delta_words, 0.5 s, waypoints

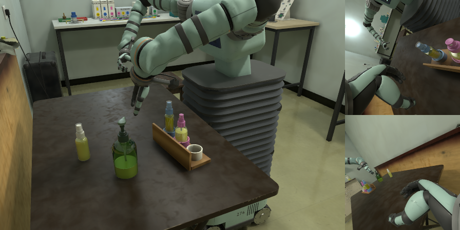R -205 394 1330, 66 35 -66, -72 4 -69, 51, tips 13 7 104, 18 71 105, 3 71 106. L -110 341 744, -30 95 -5, 15 -1 -99, 45, tips 13 -10 105, 20 -68 106, 6 -68 105. Base. Camera 1235, 0 44 90, 100 1 0

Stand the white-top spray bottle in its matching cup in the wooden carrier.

R away 1 tipaway 0 open 1t500499500i500501500 L left 120 near 15 tipnear 2 ccw 27 tipleft 4 close 1t500500500i501500500m500500500 B500500500
